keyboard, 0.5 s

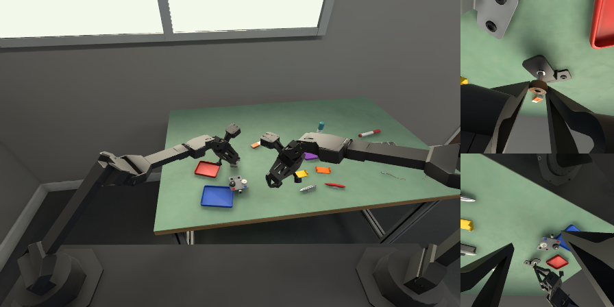R 154 557 470, -23 95 20, -68 -1 -73, 66. L 17 656 677, 47 78 41, -66 1 75, 23. Camera 712, 0 68 73, 100 0 0

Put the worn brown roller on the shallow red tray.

L> a67 r13 s7 i1 q3 x4
